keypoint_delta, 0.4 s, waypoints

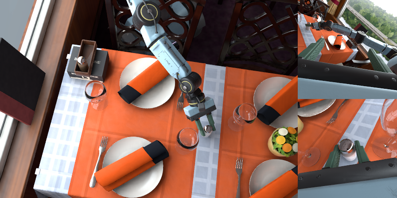R 253 1253 328, 38 56 -74, -89 -1 -46, 37. L 451 987 848, -78 7 -62, -60 -37 71, 110. Camera 1306, 2 94 34, 100 -2 0

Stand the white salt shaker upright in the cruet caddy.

R496480508486499493513499507 L500500500
